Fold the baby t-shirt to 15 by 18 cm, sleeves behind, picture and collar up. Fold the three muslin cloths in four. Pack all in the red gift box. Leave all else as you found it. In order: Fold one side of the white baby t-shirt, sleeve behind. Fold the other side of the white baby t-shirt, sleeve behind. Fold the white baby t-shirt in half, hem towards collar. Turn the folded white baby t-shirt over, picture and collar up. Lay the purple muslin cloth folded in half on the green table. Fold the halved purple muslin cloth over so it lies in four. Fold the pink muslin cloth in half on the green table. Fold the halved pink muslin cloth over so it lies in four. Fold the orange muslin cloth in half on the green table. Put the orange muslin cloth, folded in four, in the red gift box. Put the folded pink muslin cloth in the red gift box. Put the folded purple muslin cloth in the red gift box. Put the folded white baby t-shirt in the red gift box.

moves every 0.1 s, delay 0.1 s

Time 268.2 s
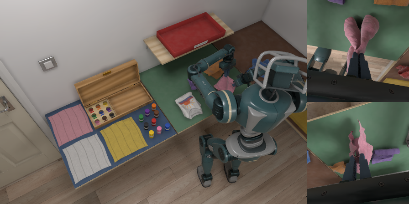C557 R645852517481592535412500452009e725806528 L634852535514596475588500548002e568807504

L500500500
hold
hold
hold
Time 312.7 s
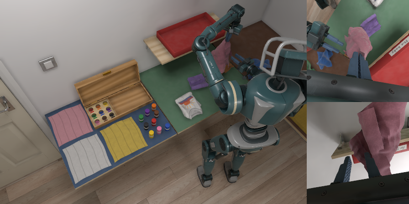C557 R641821553440507580420500440032e727845464 L619779549500600500416500554002e566742498

R511500491
R509500493
R506500495
R503500497
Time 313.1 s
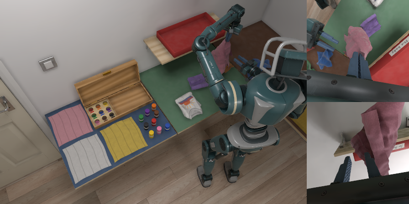C557 R645821550440507580420500440032e732844460 L619779549500600500416500554002e566742498

hold
hold
hold
hold
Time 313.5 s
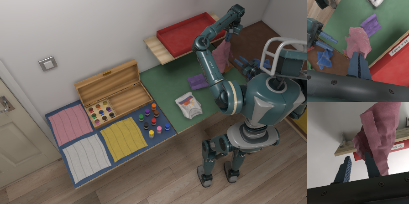C557 R646821549440507580420500440032e732844459 L619779549500600500416500554002e566742498

hold
hold
hold
hold
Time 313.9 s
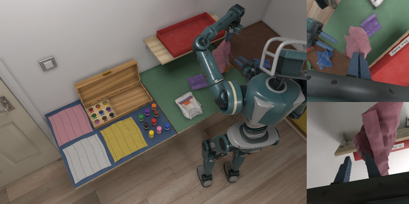C557 R646821549440507580420500440032e732844459 L619779549500600500416500554002e566742498

hold
hold
hold
hold
hold
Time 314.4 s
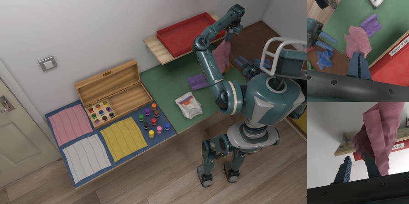C557 R646821549440507580420500440032e732844459 L619779549500600500416500554002e566742498

hold
hold
hold
hold
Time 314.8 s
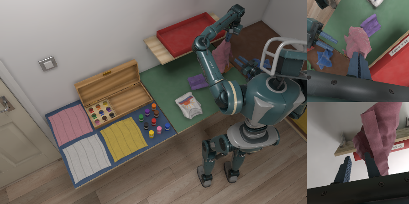C557 R646821549440507580420500440032e732844459 L619779549500600500416500554002e566742498

hold
hold
R499501503500501500504
R497502506500502500500
R496502509500503500500
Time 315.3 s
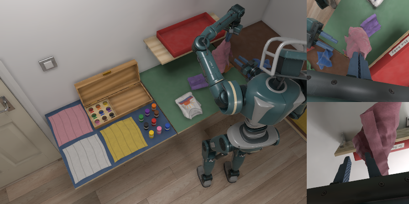C557 R646821550440507580420500440036e732844459 L619779549500600500416500554002e566742498

R495502511500504500500
R494501512
R493501512
R493501511
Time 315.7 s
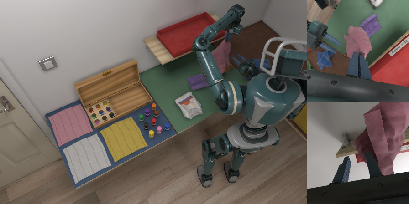C557 R643822554444507582417500444036e726845460 L619779549500600500416500554002e566741498

R493501511
R493500511500501500500
R493500511
R495500508
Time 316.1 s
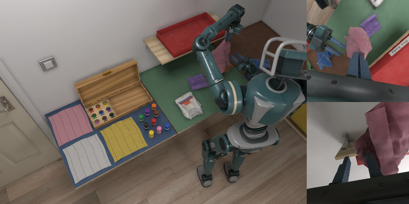C557 R640822559444507583417500444036e722846465 L619779549500600500416500554002e566741498

R496500506
hold
hold
hold
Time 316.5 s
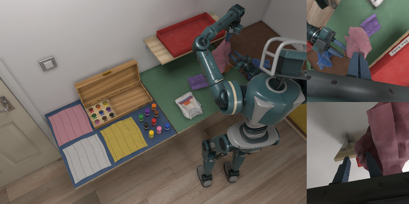C557 R639822562445507583417500444036e720846467 L619779549500600500416500554002e566741498

hold
hold
hold
R500500500500500500464
hold
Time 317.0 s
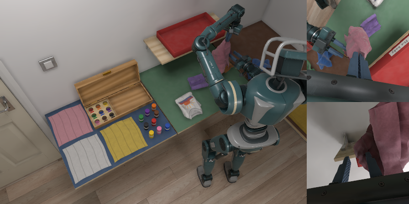C557 R639822561444507583417500444036e720846467 L619779549500600500416500554002e566742498

hold
hold
hold
hold
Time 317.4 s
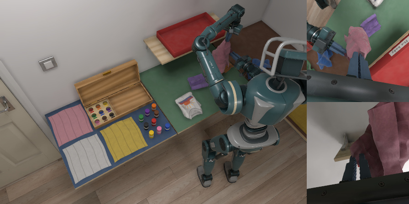C557 R639822561444507583417500444004e720846467 L619779549500600500416500554002e566742498

hold
hold
hold
hold
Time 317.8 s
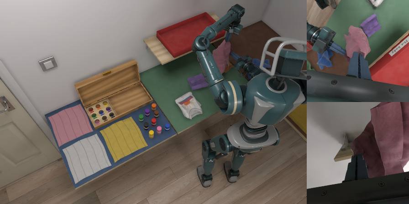C557 R639822561445507583417500444002e720846467 L619779549500600500416500554002e566742498

hold
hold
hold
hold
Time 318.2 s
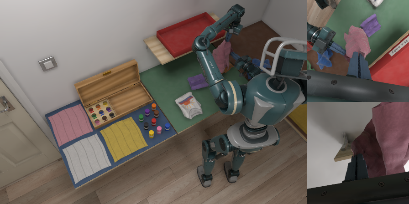C557 R639822561445507583417500444002e720846467 L619779549500600500416500554002e566742498

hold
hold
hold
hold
